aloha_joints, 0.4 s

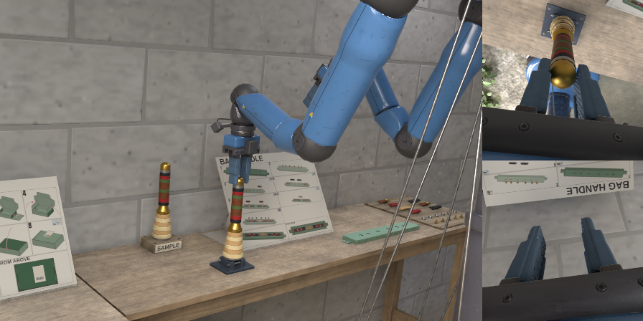R joints 1 16 129 1 -109 0, 557 -219 461, 59 0 -81, 0 100 0, 43. L joints -15 23 84 0 -107 -166, 552 86 256, 0 0 -100, -2 -100 0, 29. Torso joints 837. Base. Camera -514 1198 622, 68 -71 -20, -71 -70 8
[-0.268, 0.399, 1.471, -0.001, -1.868, -2.890, 0.31, 0.011, 0.276, 2.259, 0.011, -1.906, -0.003, 0.46, 0.837, 0.000, 0.000, 0.000]

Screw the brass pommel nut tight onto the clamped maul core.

[-0.268, 0.398, 1.467, -0.001, -1.866, -2.689, 0.47, 0.012, 0.276, 2.259, 0.011, -1.906, -0.004, 0.46, 0.837, 0.000, 0.000, 0.000]
